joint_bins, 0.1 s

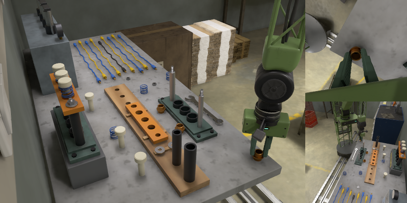R joints 0 41 137 -1 2 85, 615 -2 16, 0 0 -100, 100 10 0, 24. Torso joints 688. Base. Camera 660 679 600, 32 -79 -53, -94 -35 -4

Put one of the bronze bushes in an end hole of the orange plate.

128 124 128 128 131 128 37 128 128 128 128
